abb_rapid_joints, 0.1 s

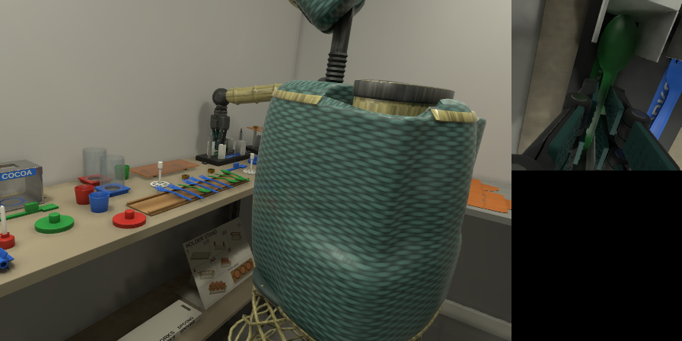R joints 111 37 62 79 -72 -79 109, 884 -260 61, 0 -1 -100, -95 -30 0, 10. Torso joints 539. Base. Camera -468 664 404, 73 -63 -26, -63 -77 10
MoveAbsJ [110.6,37.2,62.2,79.4,-71.5,-79.4,109.0], vmax, fine, tool0;
g_MoveTo 10.0;
Set_torso [538.8];
Set_base [0.0,0.0,0.0];

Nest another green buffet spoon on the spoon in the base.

MoveAbsJ [111.1,36.0,59.9,80.8,-74.5,-78.4,111.4], vmax, fine, tool0;
g_MoveTo 7.0;
